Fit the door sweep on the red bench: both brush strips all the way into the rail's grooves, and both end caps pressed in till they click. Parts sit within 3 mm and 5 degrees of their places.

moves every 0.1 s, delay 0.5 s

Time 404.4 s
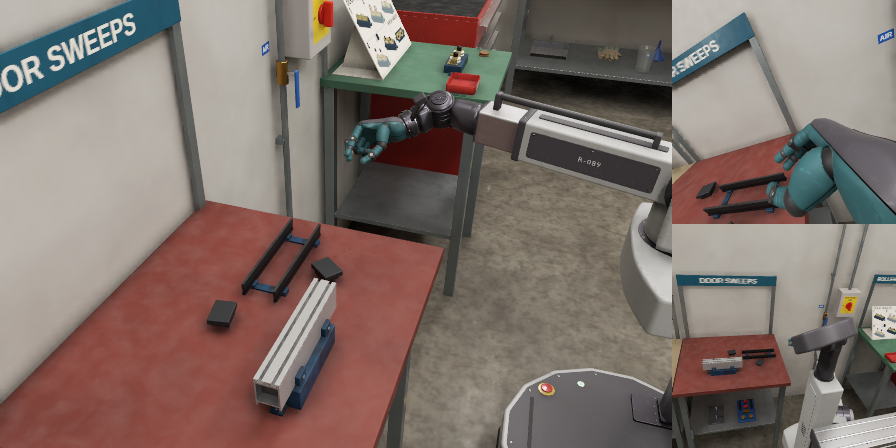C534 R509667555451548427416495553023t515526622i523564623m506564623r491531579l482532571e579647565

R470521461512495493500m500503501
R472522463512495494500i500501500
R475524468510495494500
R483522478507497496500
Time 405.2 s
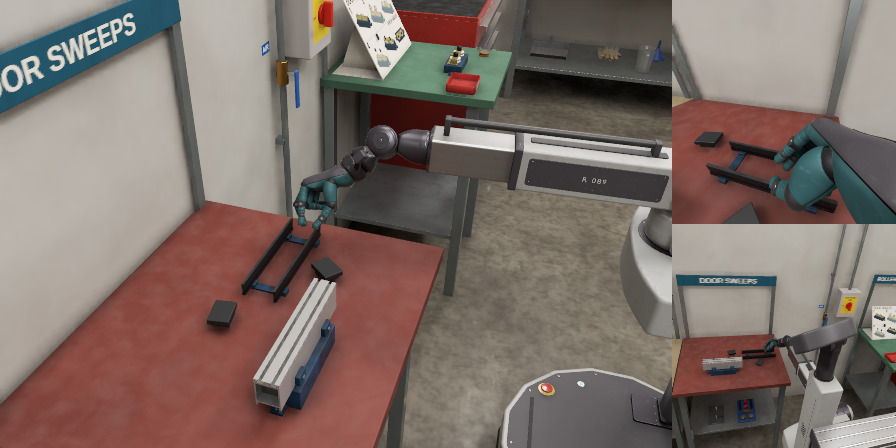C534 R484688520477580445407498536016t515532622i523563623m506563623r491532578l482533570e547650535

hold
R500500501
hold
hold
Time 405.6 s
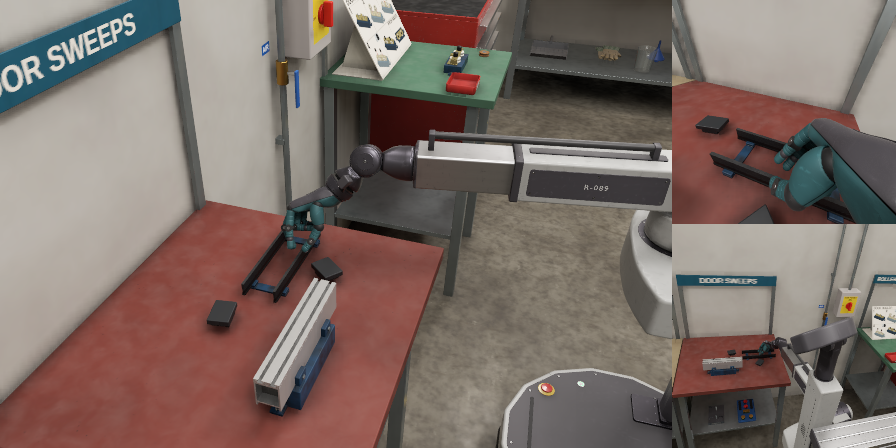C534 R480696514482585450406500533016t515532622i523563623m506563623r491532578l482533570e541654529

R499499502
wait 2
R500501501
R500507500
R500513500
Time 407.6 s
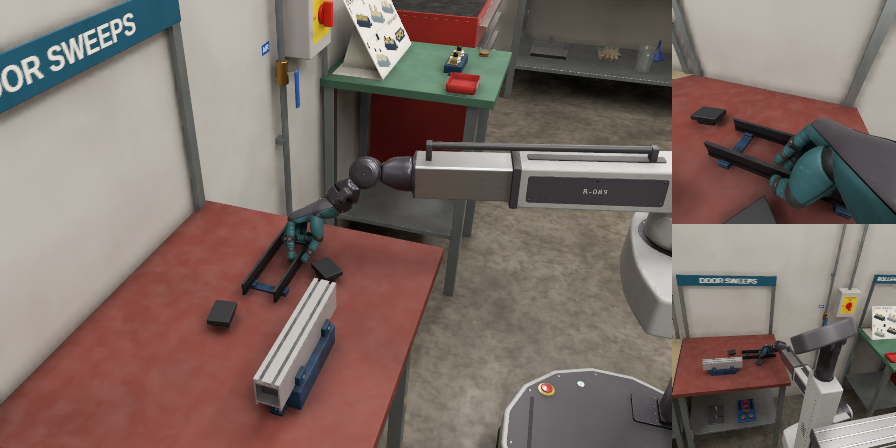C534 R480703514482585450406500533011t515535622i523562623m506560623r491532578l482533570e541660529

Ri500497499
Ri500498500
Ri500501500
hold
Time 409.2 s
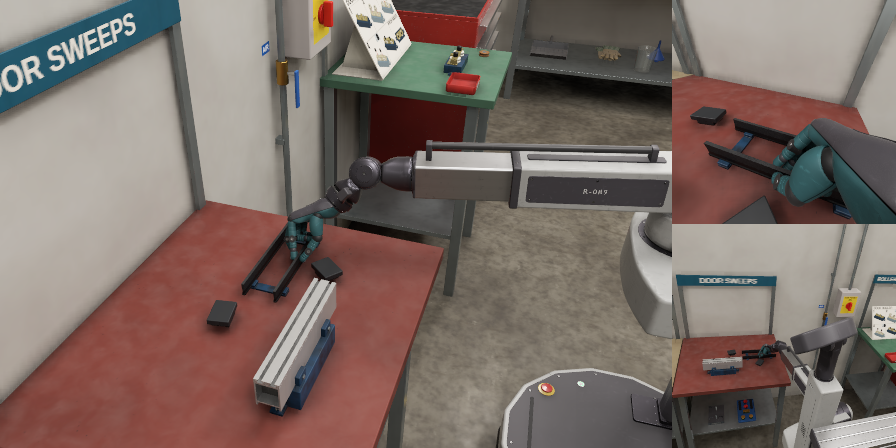C534 R480703514482585450406500533002t515539622i523556622m506555622r491531578l482532570e541660529

R523465495r500499496l501500496
R533465493
R539469490i498494498r500499496l500500497
R539476487
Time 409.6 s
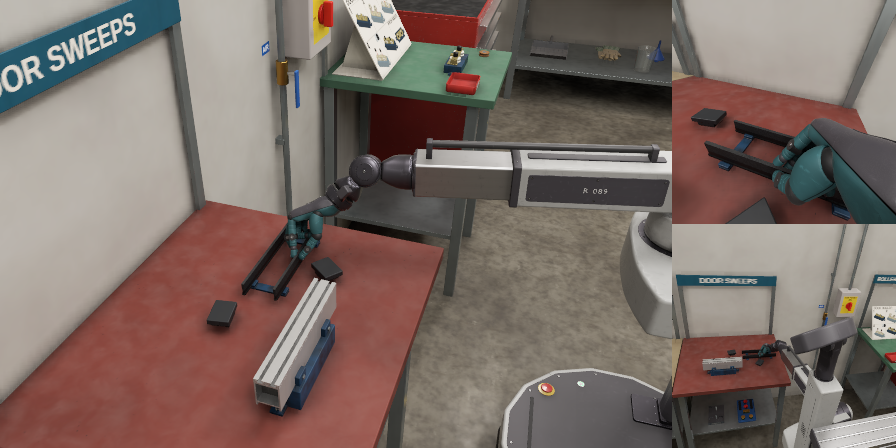C534 R480701514482585450406500534000t515540621i523556621m506555622r491530574l483531564e541658529

R531486487r500500496
R522494490
R512499494
Rr500500497
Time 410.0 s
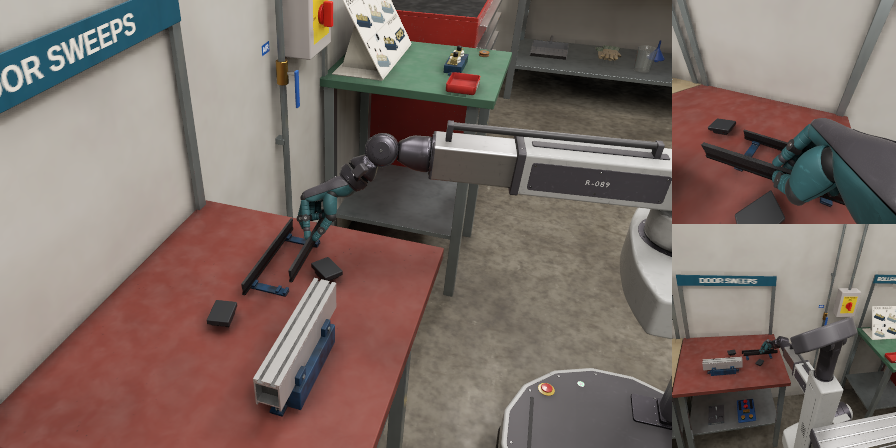C534 R490686512482585450406500534000t515540621i524555621m507555622r492529569l484531559e551646527

R500500500
hold
hold
R499500500
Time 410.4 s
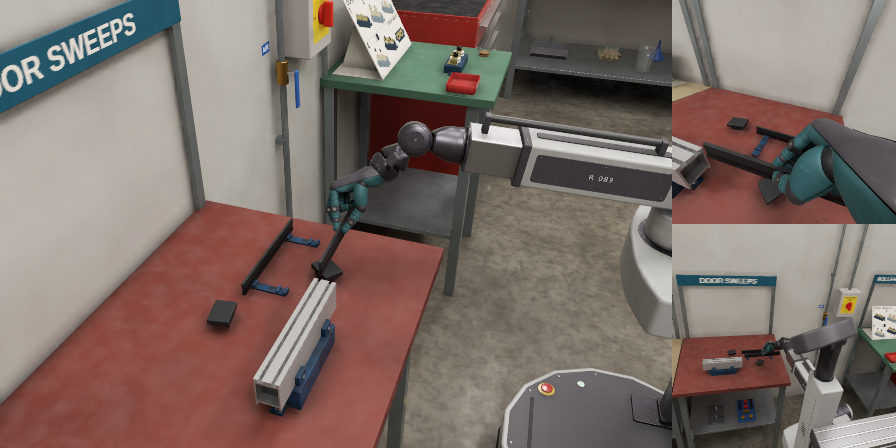C534 R503679507482585450406500534000t515540621i523555621m507555622r492528566l483531557e564641522

R498501498500501501500
R498501496500502502500
R498501496500502501500
R498501497
R498500498
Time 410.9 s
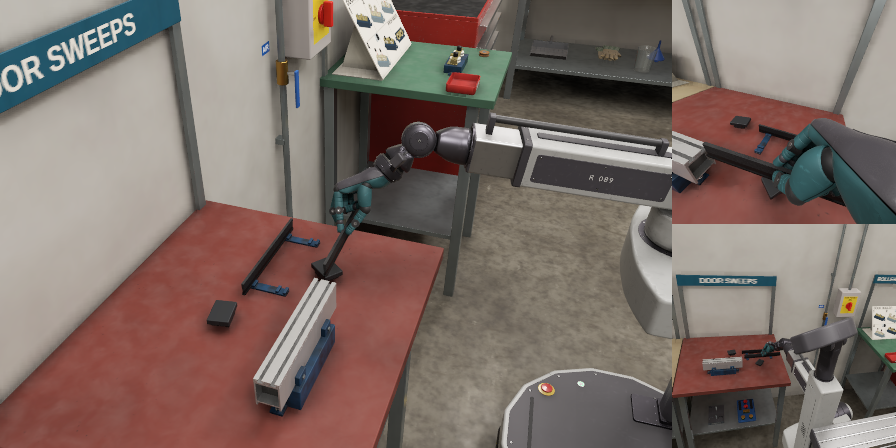C534 R505679506482585450406500534000t515540621i523555621m507555622r492528565l483531557e565641522

R499500497
R499500496
R498500496
R497500496
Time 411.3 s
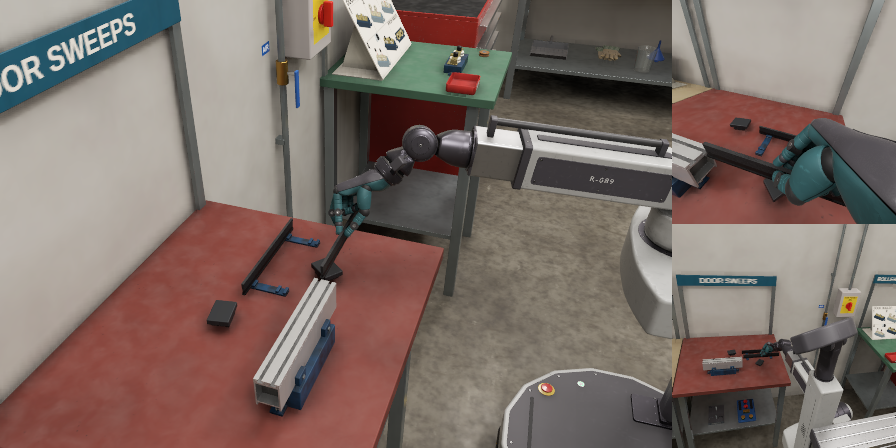C534 R504679504480584450407499536000t515540621i523555621m507555622r492528565l483531557e566641520

R498500496
R499500497
hold
hold
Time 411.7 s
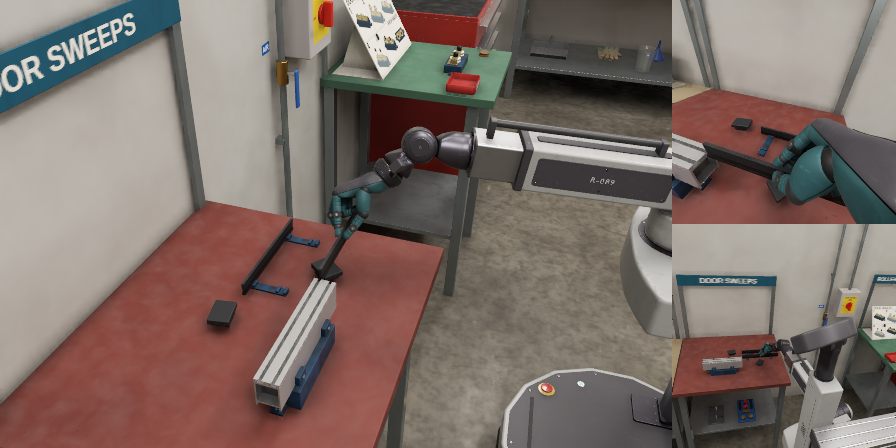C534 R503680502480584450407499536000t515540621i523555621m507555622r492528565l483531557e565641518

hold
R497499496
R495499488
R491500478
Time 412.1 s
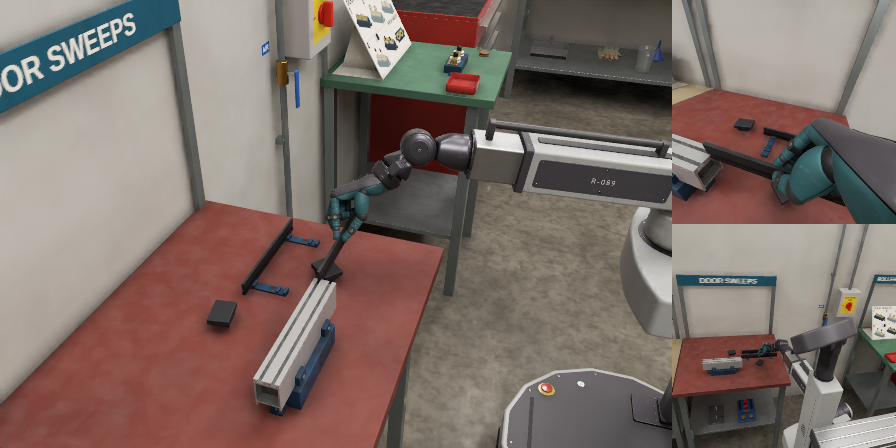C534 R503680500480584450407499536000t515540621i523555621m507555622r492528565l483531557e565641516

R488500469
R486500463
R485499460
R484499459
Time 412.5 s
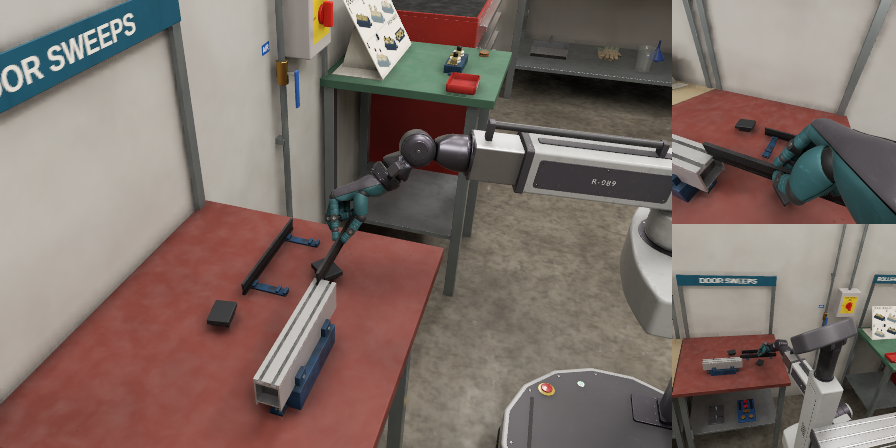C534 R502679498480584450407499536000t515540621i523555621m507555622r492528565l483531557e564641516

R484499458
R485499459
R485499459
R485499459
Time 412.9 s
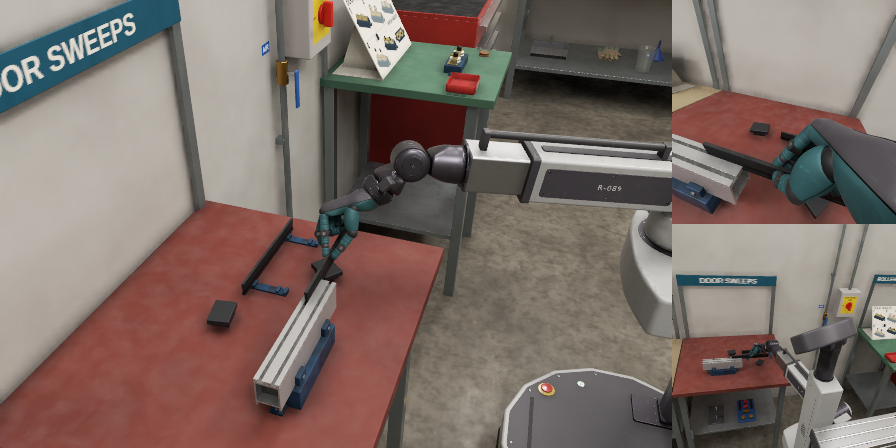C534 R497680484480585450407499536000t515540621i523555621m507555622r492528565l483531557e559641505

R485499460
R486500463
R488500468
R491499477
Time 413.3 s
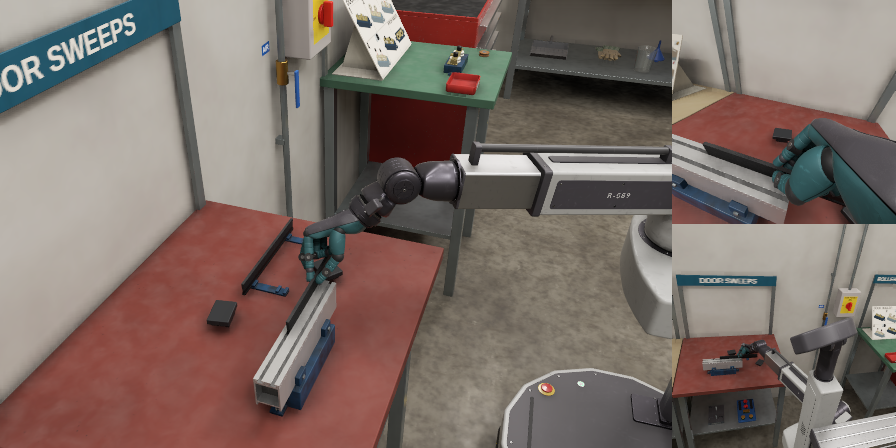C534 R490679465480585451407499536000t515540621i523555621m507555622r492528565l483531557e552641489

R494499486
R497499494
hold
hold
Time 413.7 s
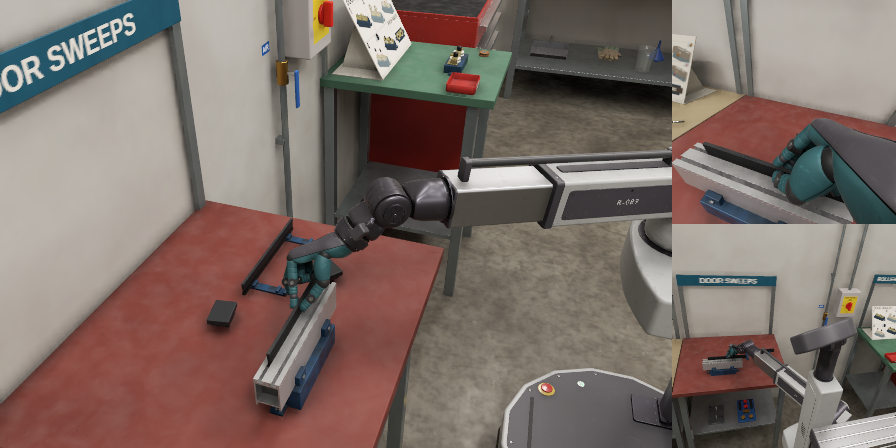C534 R484679447480585451407499536000t515540621i523555621m507555622r492528565l483531557e545641474

hold
Rt501507497i500497499m499496498r500500499
Rt499500500i500499500m500501500r500499500l500500499
Rt500499500i500501500r499500500l500500499
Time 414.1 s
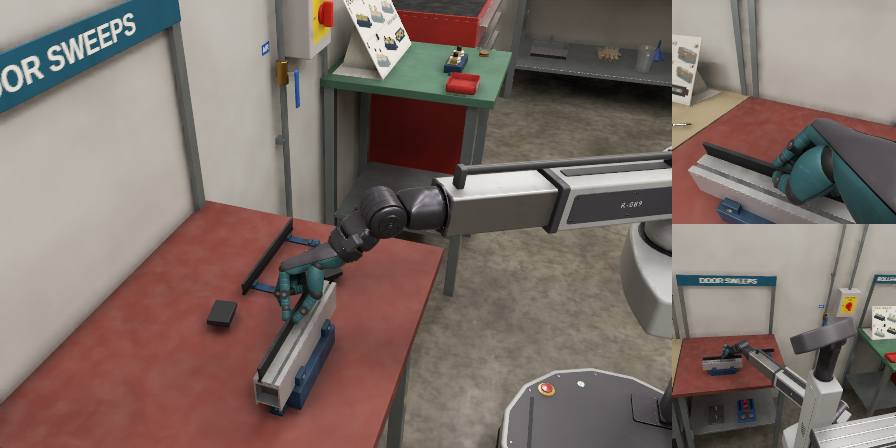C534 R481679442480584450407499536000t515540621i523555621m507555622r492528565l483531557e542641467

Rr500501500l500500501
Rt500500499i500501501m500501500r500501500l500500501
Rt500499500i500502501m500501500
Rt500496500i500505501m500505500l500500501
Rt500494500i500506501m500506500r500500503l500500502
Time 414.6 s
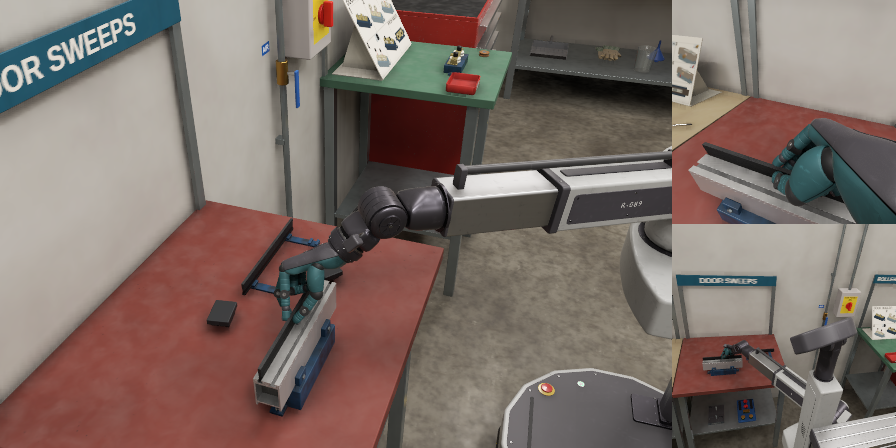C534 R481679442480584450407499536002t515538622i524555621m507556623r492528565l483531556e543641467

Rt500495500l500501508
Rr499502509l500500508
Rl500501509
Rr499502506l500501505
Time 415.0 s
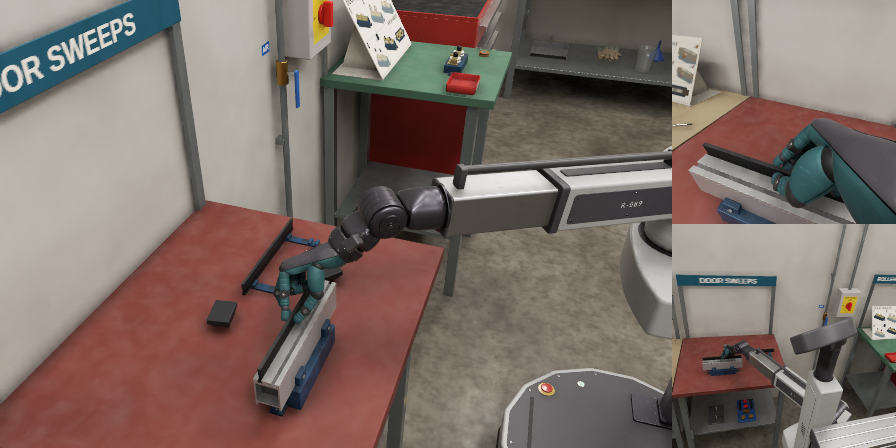C534 R481679442480584450407499536005t515537622i524557622m507557623r492529565l483531557e543641467

R500496501r500501503l500502504
R500490501r500501502l500501502
R498484508l500501502
R496480520r500500501
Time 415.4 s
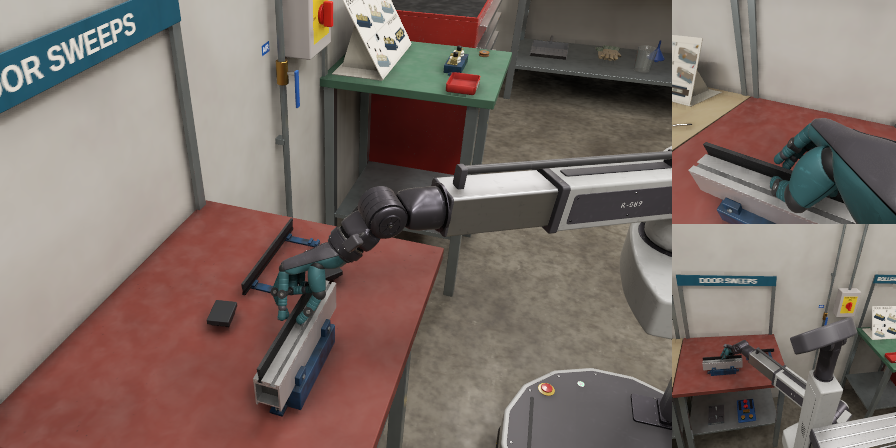C534 R481679442480584450407499536016t514532622i524563623m507563623r492530572l482531564e543641467

R493482533l500500502
R490490544
R488498550499499500500
R488502553
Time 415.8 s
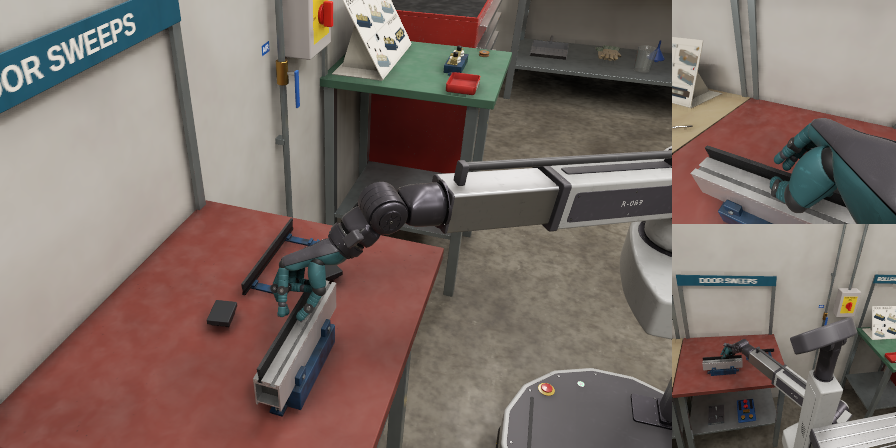C534 R482676442480584450407499536016t514532622i524563623m507563623r491531577l482532568e543639467

R488505552
R488508552
R488511551
R489513550500500500500
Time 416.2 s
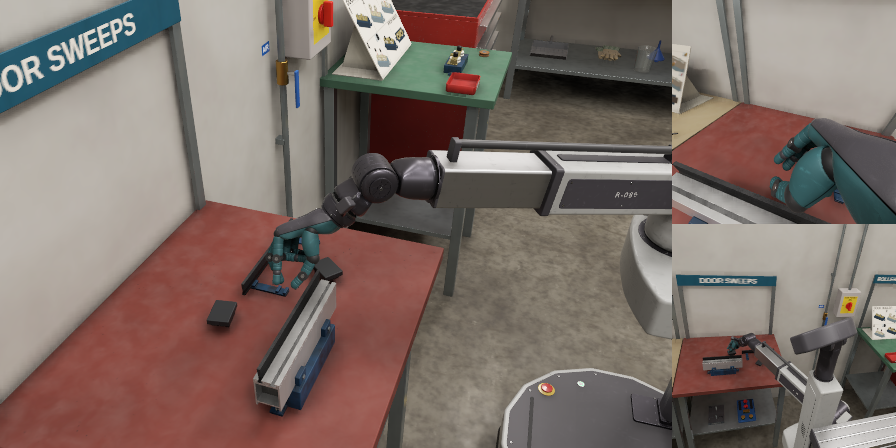C534 R478670457480584450406499535016t514532622i524563623m507563623r491531578l482532570e540633478

R489514549
R489516549500500499500
R489519548
R489521547500500500500
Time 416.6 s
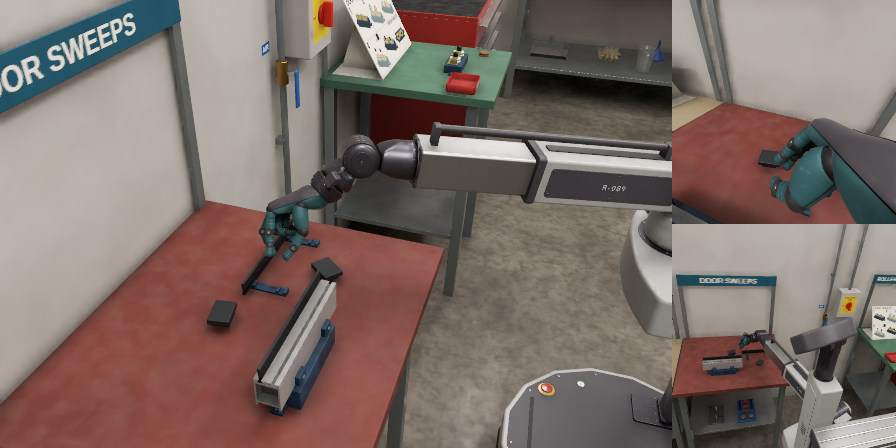C534 R473673480480584449406499535016t514532622i524563623m507563623r491531578l482532570e535635498

R491524544
R492526538500500500500
R494524526
R497519512500500500500
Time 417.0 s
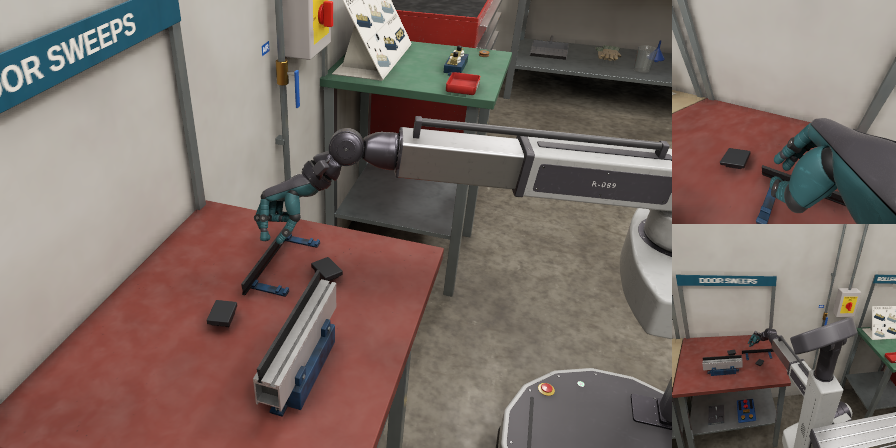C534 R468680501481584449406500534016t514532622i524563623m507563623r491531578l482532570e530640516

R500512503
hold
hold
hold
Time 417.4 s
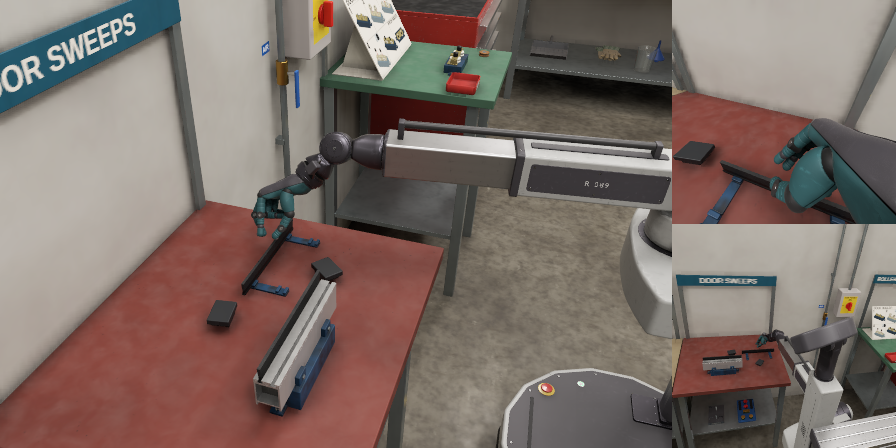C534 R464691519482584448406500534016t514532622i524563623m507563623r491531578l482532570e525649533

hold
R500503500
R500507500
R500512500
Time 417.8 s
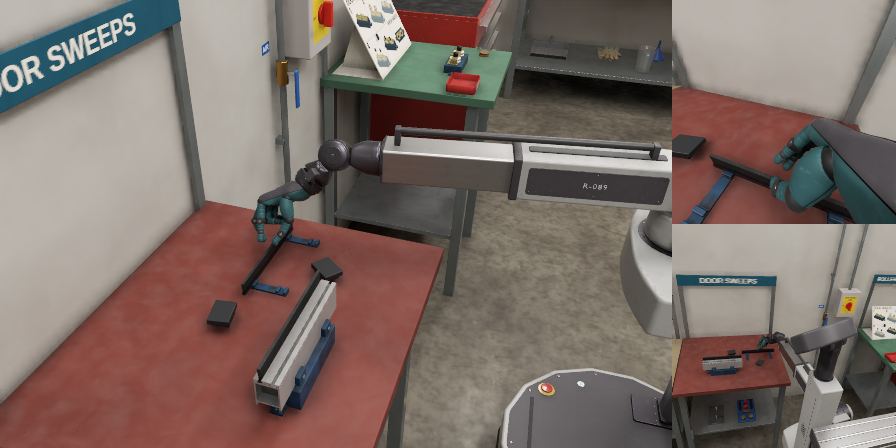C534 R463695520482584448406500534016t514532622i524563623m507563623r491531578l482532570e524654536

R500516500
R500514500
R500509501
hold
hold
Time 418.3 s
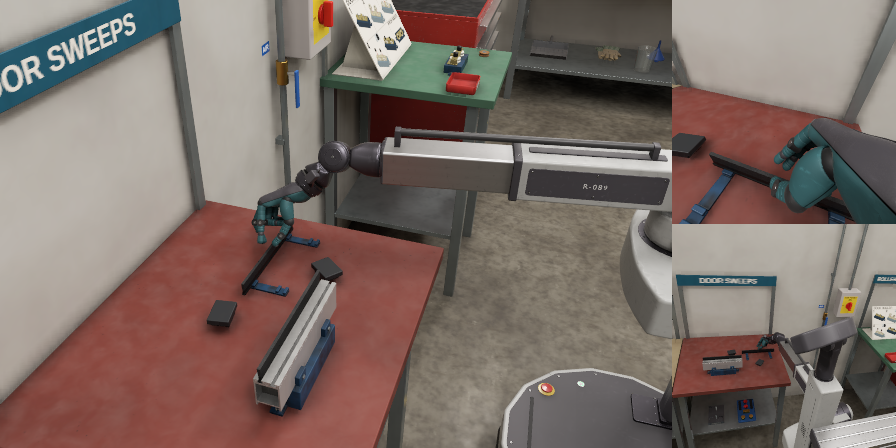C534 R463697520482584448406500534016t514532622i524563623m507563623r491531578l482532570e524656535

hold
Rt501503500i500496499m499497500
Rt501504500i500494499m499496500
Rt500504500i500496499m500496500
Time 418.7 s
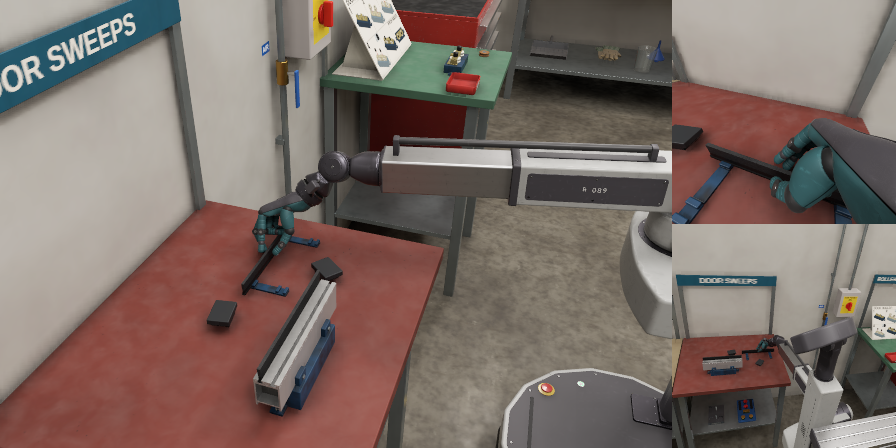C534 R463703520482584448406500534016t514532622i524563623m507563623r491531578l482532570e524661535

Rt500504500i500499500m500496500
Rt500503500i500498499m500496500
Rt500503500i500496499m500496500
Rt500504500i500497499m500496500
Rt500499500i500503501m500495500
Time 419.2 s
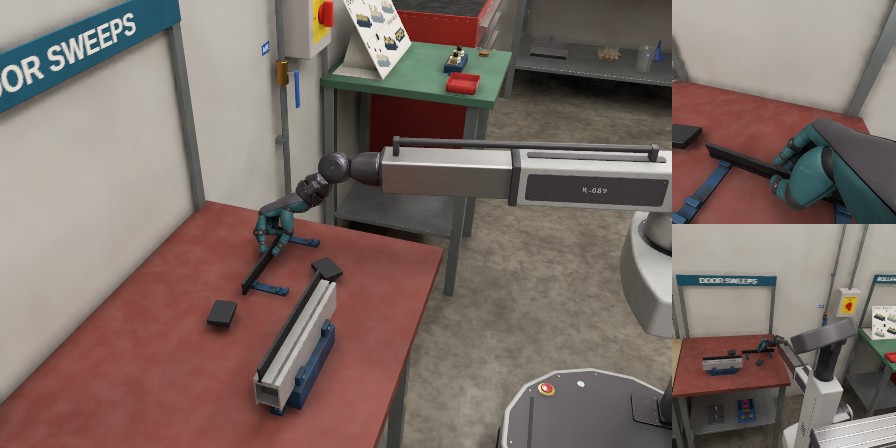C534 R463703520482584448406500534009t515535622i524558622m506560623r491531578l482532570e524661535

Rt500504498i500506501m500499499r500500499
Rt501510495i499502500m500496497r500499496l501500498
Rt502517493i499496499m499494496l502499496
Rt502514495m499492496r500499496
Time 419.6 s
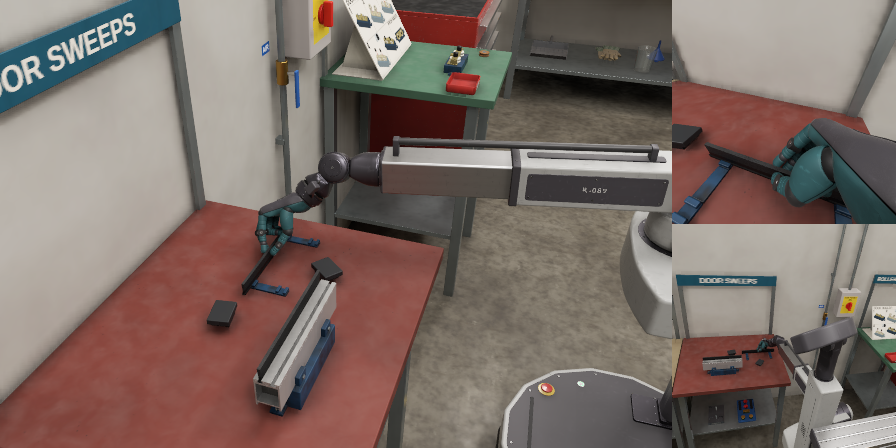C534 R463703520482584448406500534003t515538622i524556621m506556623r491531578l482532570e524661535

R500497500t501511496m499490495r500499496l502500496
R500490500t501511496i499495499m499489495r500499496l502500496
R505482499r500499496l501499496
R514473497t501512495i499494498m499489495r500499496l501499496
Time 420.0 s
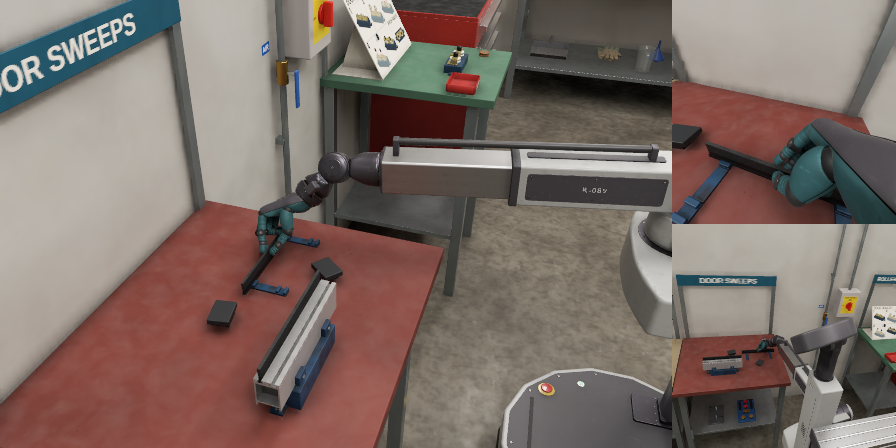C534 R463703520482584448406500534002t515540620i523559622m507556623r491531577l482532569e524661535

R526471494t501513495m500491496r500499496l500499496
R538475490r500499496
R545479487r500499496l500500498
R547480487r500500496
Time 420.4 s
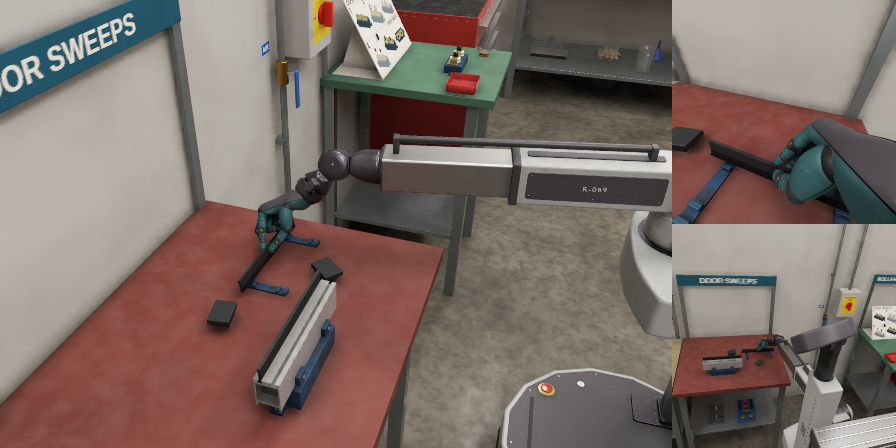C534 R464700520482584448406500534000t516541621i523558622m506555622r492530573l484531563e524659535

R546482487
R546482486r500500497l500501499
R543487486
R540493484
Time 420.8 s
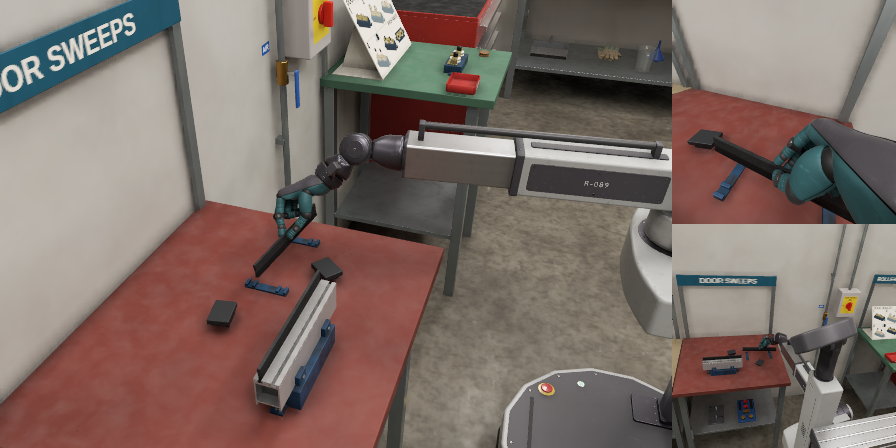C534 R477689516481584449406500534000t516541621i523558622m506554623r492529568l483530559e535650532

R531497486t500513494m499490495r500501497
R520499490
R511500495
R504501499
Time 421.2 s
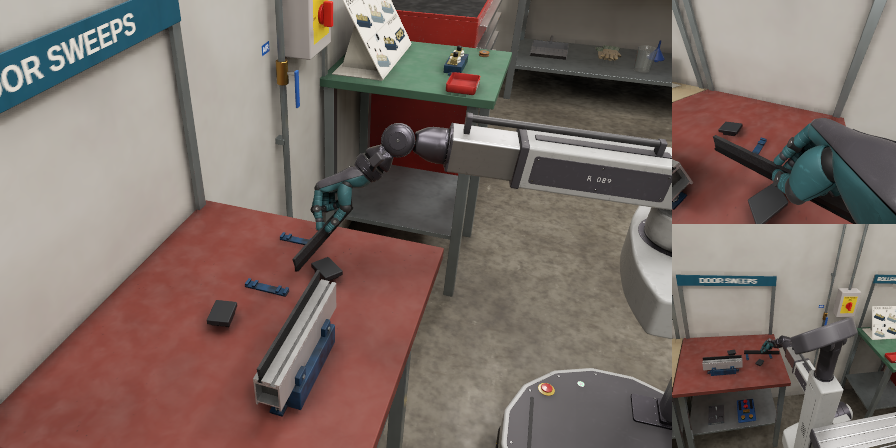C534 R497680510481584449406499534000t516541621i523558622m507554623r492528566l483531557e556643526

hold
hold
hold
R500500500501498502500t499512495
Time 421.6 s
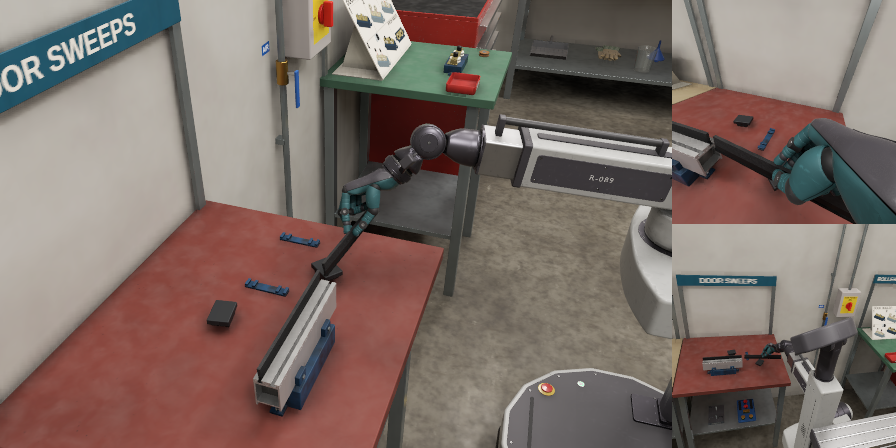C534 R509679504481584449406500534000t516541621i523558622m507554623r492529564l483531556e570641521

R500500499502497504500
R500500498503495506500
R499500497504493509500
R499500498503494508500
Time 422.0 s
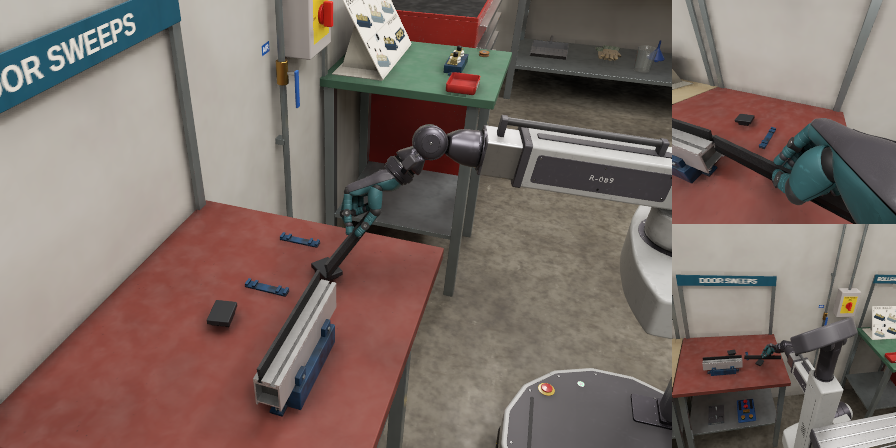C534 R510679504482584448406500534000t516541621i523558622m507554623r492529564l483531556e571641520

R500499499502497505500
hold
R500500500500499501500
hold
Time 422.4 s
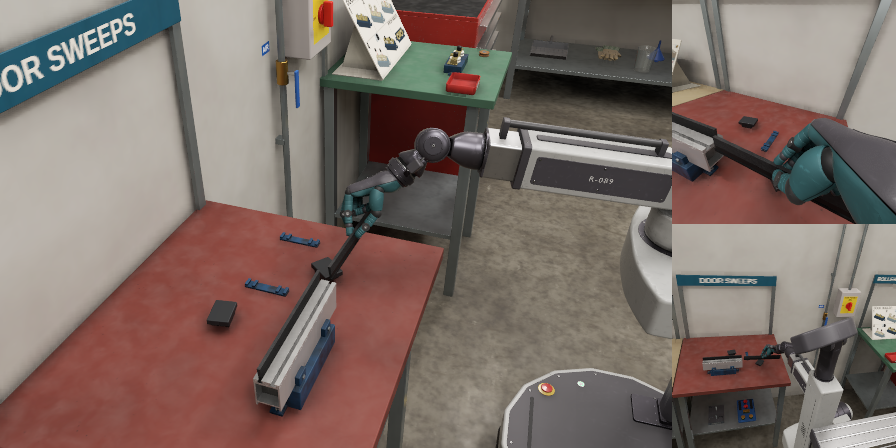C534 R510679503478584451404492527000t516541621i523558622m507554623r492529564l483531556e572642520

hold
hold
R499500500
R498500499
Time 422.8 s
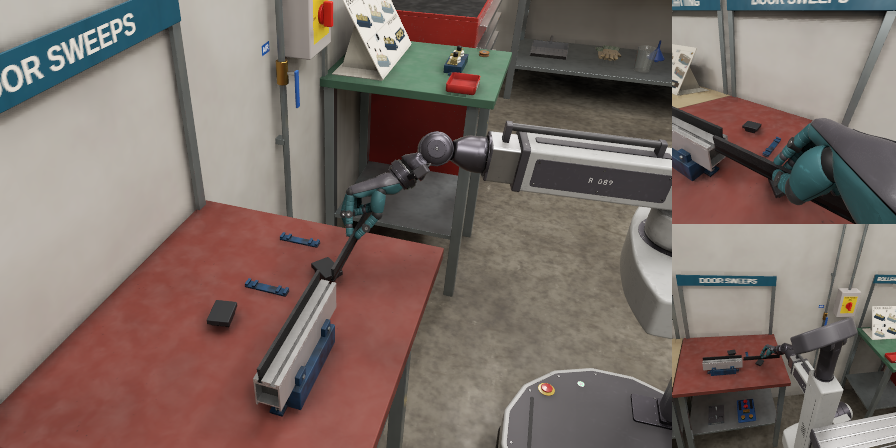C534 R510679502475584452404484523000t516541621i523558622m507554623r492529564l483531556e574644520

R498500498
R498500497
R498500496
R497500496
R497500496
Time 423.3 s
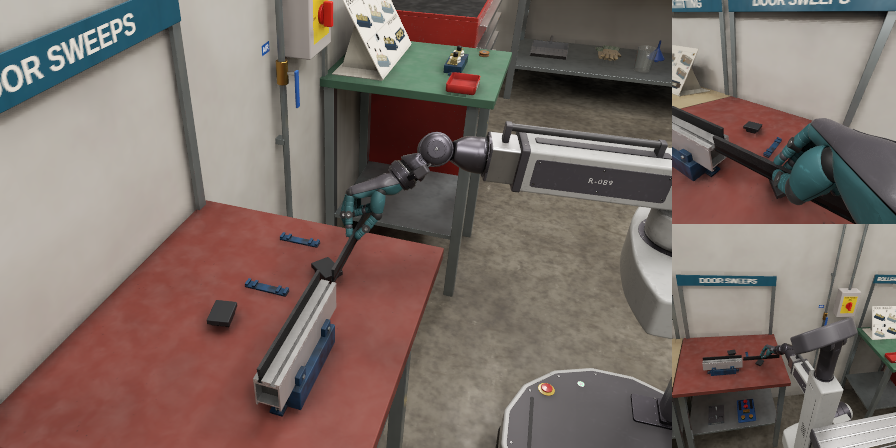C534 R509679502475584452404484522000t516541621i523558622m507554623r492529564l483531556e574645520

R498500496
R499500498
hold
hold
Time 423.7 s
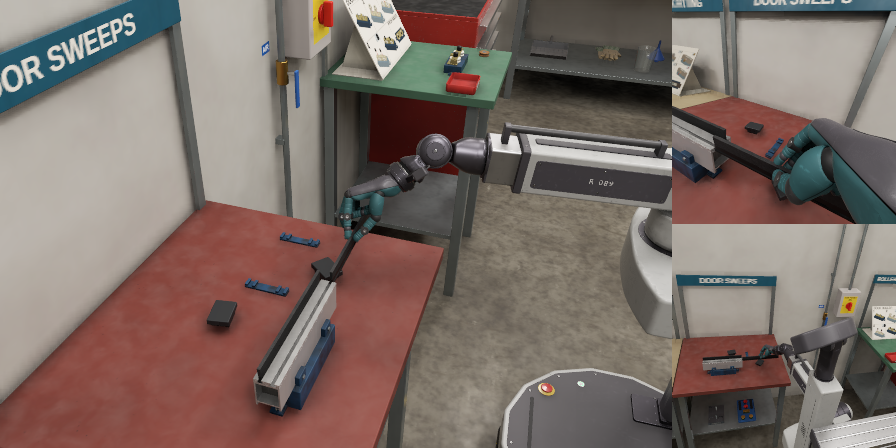C534 R509679500475584452404484522000t516541621i523558622m507554623r492529564l483531556e573645519

R498500495
R495500487
R490500475
R487499465
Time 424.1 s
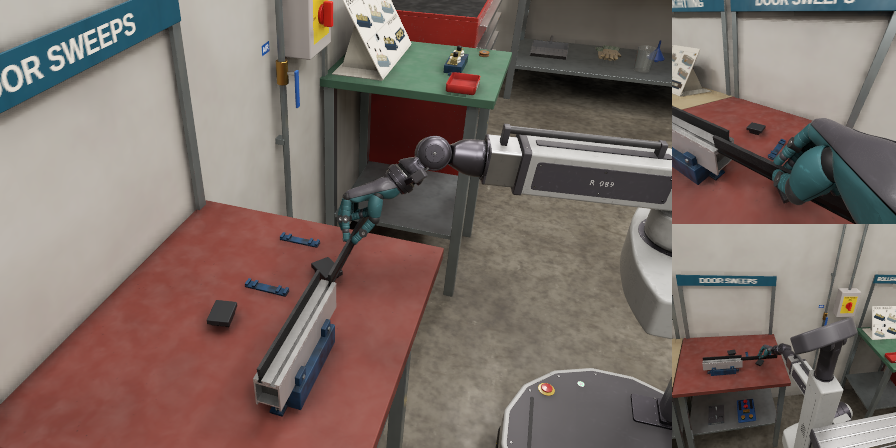C534 R508679498475584452404484522000t516541621i523558622m507554623r492529564l483531556e572645517

R486499462499501500500
R486499463t499511496i499495499m499489495
R489499472
R494499483
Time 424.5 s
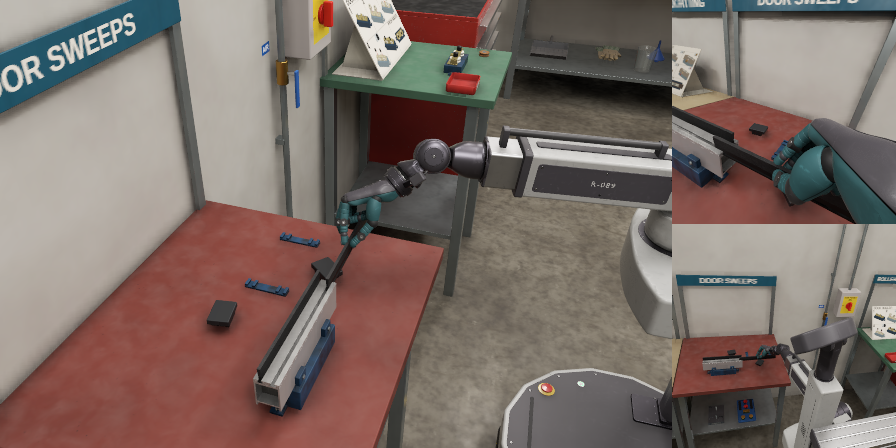C534 R506679494475584452404484522000t516541621i523558622m507554623r492529564l483531556e571645515

R497500492
R499500498t499513495i500496499
hold
hold
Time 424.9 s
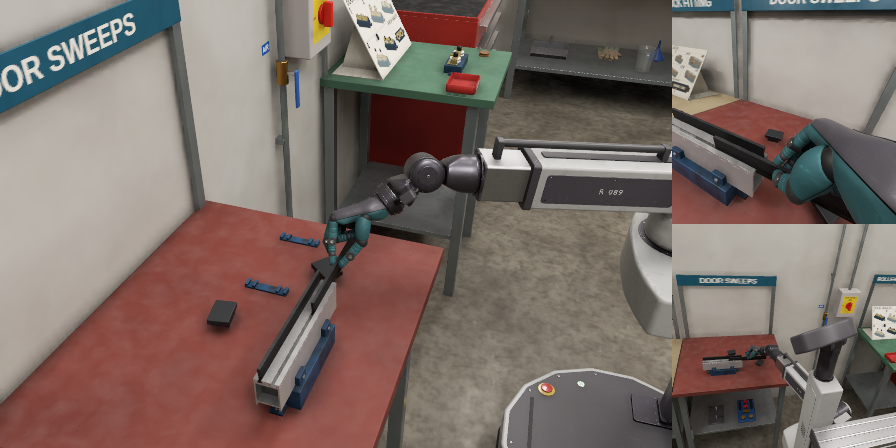C534 R501679477475584452404485523000t516541621i523558622m507554623r492529564l483531556e566644501

Rt499510496i500497499m498492496r500500499
Rt500503499i500499500m499497499
Rt500499500i500501500m501500500r499500500l499500500
Rm501501500r499500500l500500499
